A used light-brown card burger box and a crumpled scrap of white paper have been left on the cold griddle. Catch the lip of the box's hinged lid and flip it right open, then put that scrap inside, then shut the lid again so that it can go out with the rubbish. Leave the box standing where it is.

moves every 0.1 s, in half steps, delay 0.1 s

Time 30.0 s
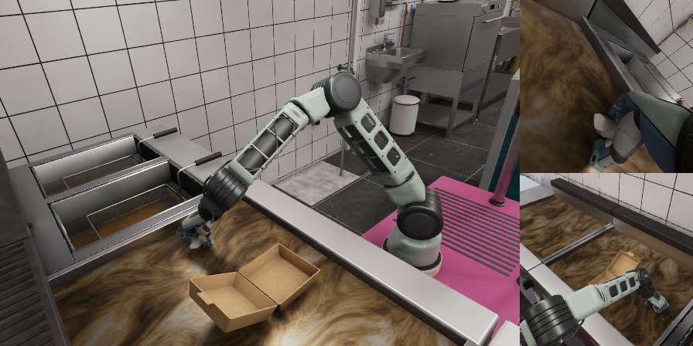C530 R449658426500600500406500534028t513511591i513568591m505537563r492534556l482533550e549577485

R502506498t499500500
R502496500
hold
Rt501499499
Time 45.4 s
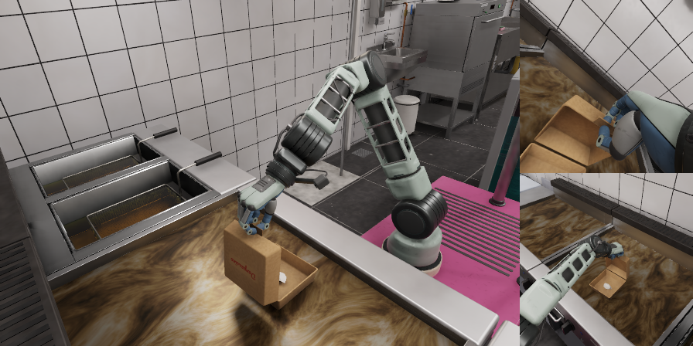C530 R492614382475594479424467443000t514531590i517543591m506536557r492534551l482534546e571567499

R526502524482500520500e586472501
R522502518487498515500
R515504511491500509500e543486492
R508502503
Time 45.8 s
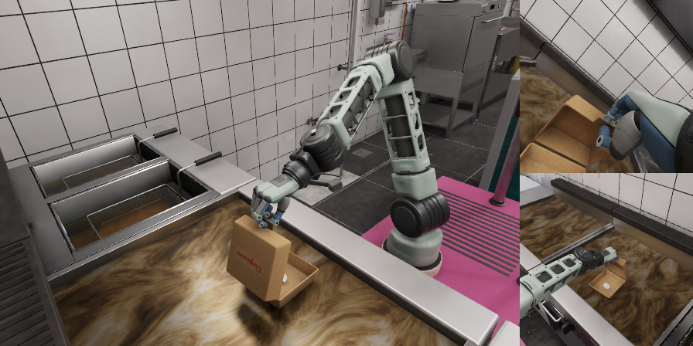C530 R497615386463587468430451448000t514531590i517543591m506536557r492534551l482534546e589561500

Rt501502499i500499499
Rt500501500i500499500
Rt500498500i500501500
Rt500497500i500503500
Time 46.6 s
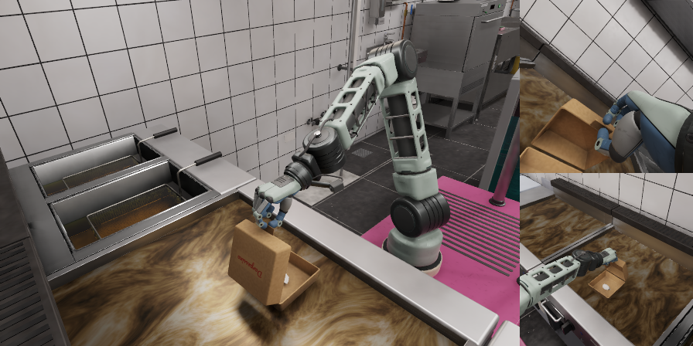C530 R497615387462587467430450449004t514526590i516549592m506536558r492534551l482534546e592560499

Ri499502500m500500504r500500502
Rr500500502l501499502
R504492502502500500500t500498500i499503500l500500501
R506480503506500496500r500500501l500500501
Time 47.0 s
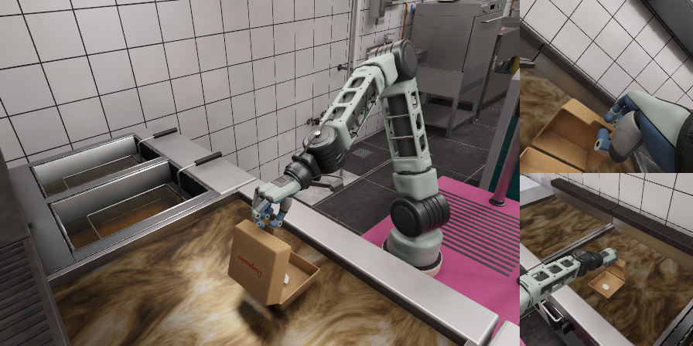C530 R497615387462587468430451449005t514526590i515553592m506536562r492534554l482533549e592560499

R506472505507500493500t500497500i500503500r500499501l500500501
R506474505505500494500i500502500e478512528
R506484505504498496500t500498500e480512522
hold
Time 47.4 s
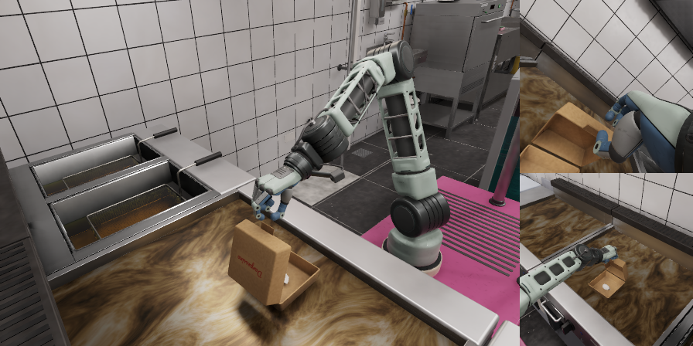C530 R498610388466590471428456447010t514523590i515556592m506536562r492533555l482533550e591561502

hold
hold
R502496500
R493492491502500498500
R480484476507496493500
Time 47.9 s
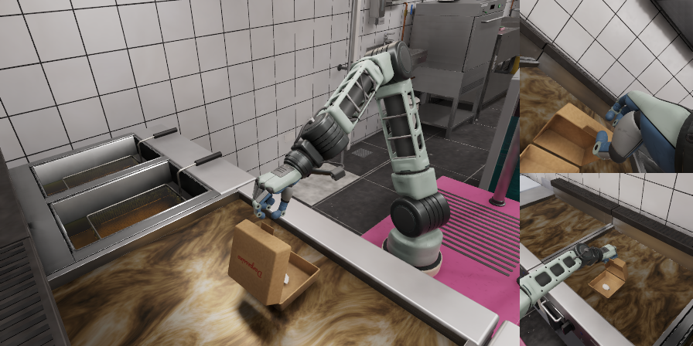C530 R499610388467590471428456446011t514523590i515556592m506536562r492533555l482533550e590562503

R466480459511492489500e418520481
R453478448515490485500e412520455
R449488440517488485500e411520439
R453528446515488487500e411528445
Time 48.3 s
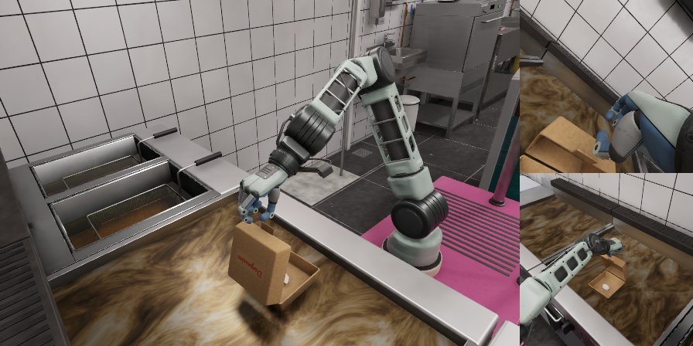C530 R491606380475594477428466440011t514522590i515556592m506536562r492533555l482533550e574566498

R469562461513490489500
R500564496509494493500
R530550528
R550530548
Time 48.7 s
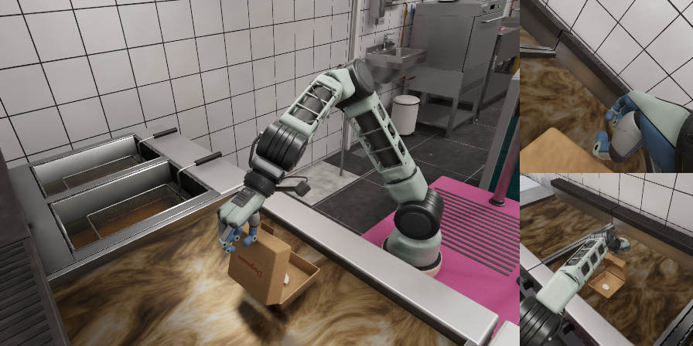C530 R485617373485598485430479432011t514522590i515556592m506536562r492533555l482533550e560570491

R559522553e554486550
R559528555e552490550
R555538552e552490542
R550550544e549490528
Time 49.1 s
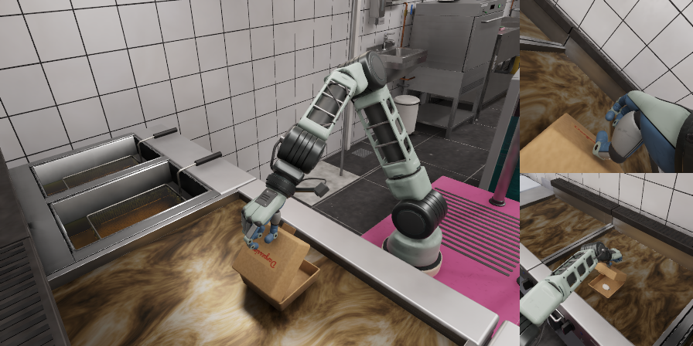C530 R496624384485598485430479432011t514522590i515556592m506536562r492533555l482533550e572567500

R541554539e542490519
R530548528e531490505
R517536517e520492498
R508516505e508496497
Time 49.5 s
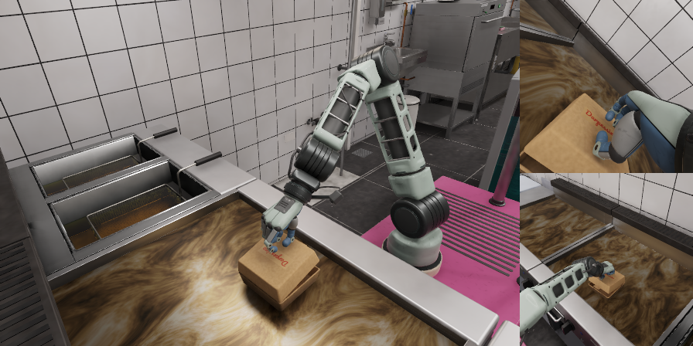C530 R505635392485598486430479432011t514522590i515556592m506536562r492533555l482533550e582565504

R504502502e502500500
Re498500500
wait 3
R504498498
R504498496
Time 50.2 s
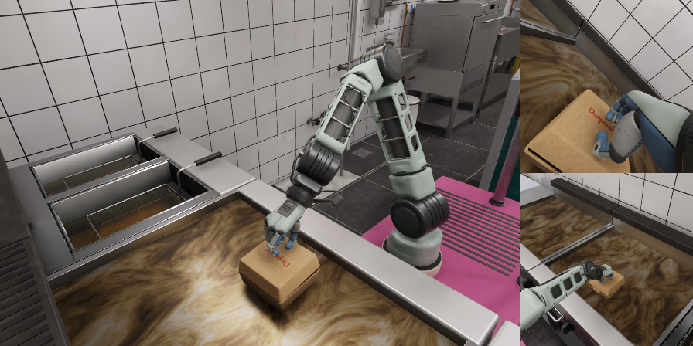C530 R506638393485598486430479432011t514522590i515556592m506536562r492533555l482533550e583564503

hold
hold
hold
R502500500
R502504502500498500500
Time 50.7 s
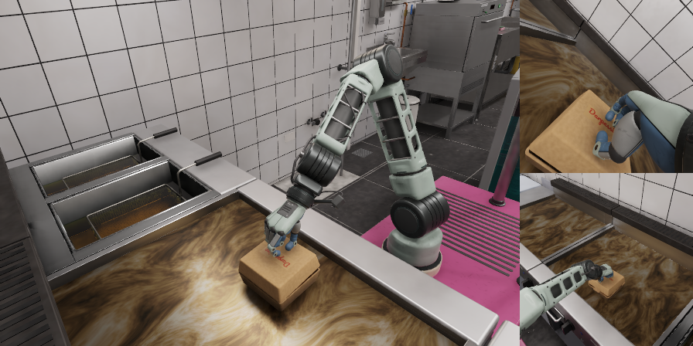C530 R506638392485598486430479432011t514522590i515556592m506536562r492533555l482533550e583564503

R502508504
R502508504
R504508502
R504508502
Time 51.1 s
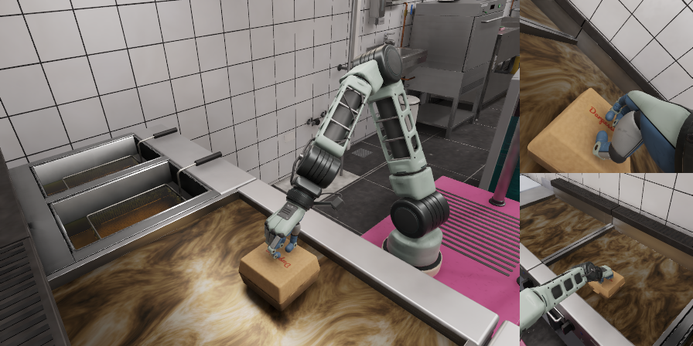C530 R506640393486598485431479431011t514523590i515556592m506536562r492533555l482533550e583564503

R502496500
hold
Rt500499501
hold
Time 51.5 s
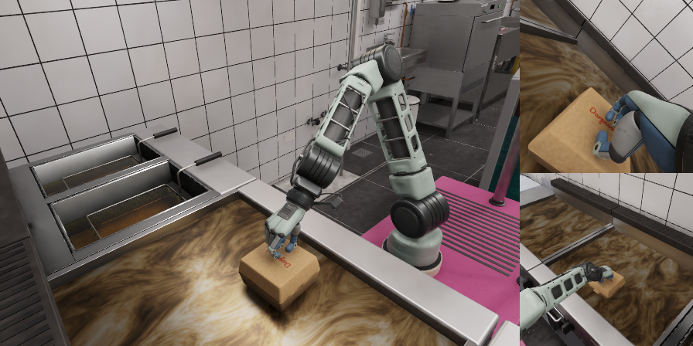C530 R506640393486598486430480431011t514523590i515556592m506536562r492533555l482533550e583564503

R502498500
hold
R502496500t500498500i500502500
R502480500t500497500
R504460502t499496500i499504500
R504440504t499495500i499504500
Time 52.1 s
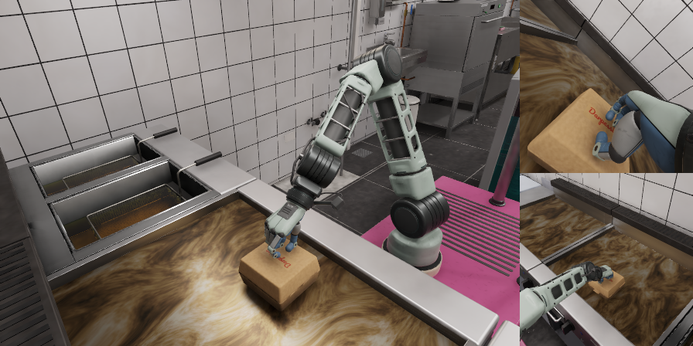C530 R506638393485598485431479431013t514521591i515558592m506536562r492533555l482533550e582564503

R506422505502500498500i499504500
R511414511506500496500t499492500i499508500
R515412515507500493500t500497500i500504500
R517416515507500491500t499492503i499510504
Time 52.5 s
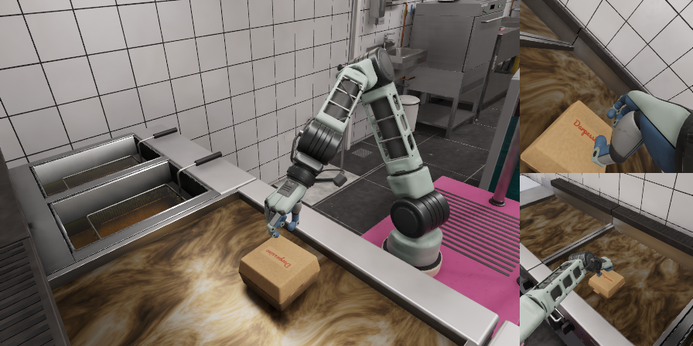C530 R507623394487598487430482431022t513515591i513564592m506536562r492533555l482533550e580568511

R517420515507500491500t500496501i500504500
R515434511507500493500t500491506i500509506
R511452507t500493506i500506505
R506474503502500498500
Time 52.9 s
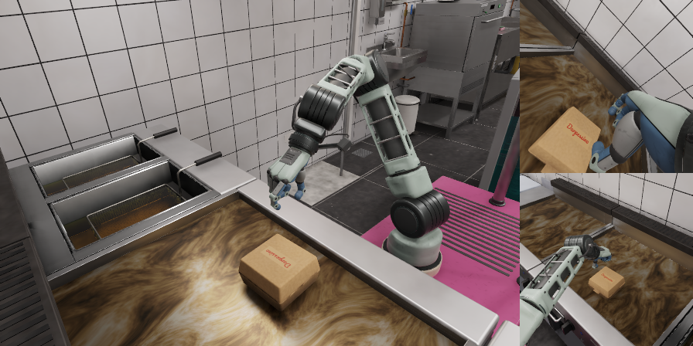C530 R510606397493599493429490430033t513508593i513572595m506536562r492533555l482533550e578570514

R504490502
hold
hold
hold
